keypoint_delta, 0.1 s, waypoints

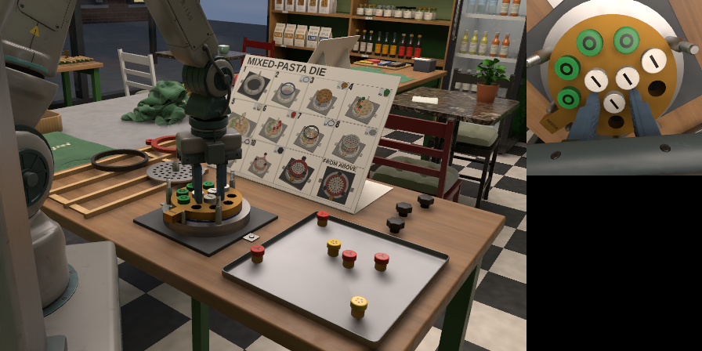R -88 375 857, 0 100 1, 92 -1 38, 32. Base. Camera 437, 1 36 93, 100 -3 0

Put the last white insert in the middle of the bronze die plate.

R500501500505499501496499498 B501500500
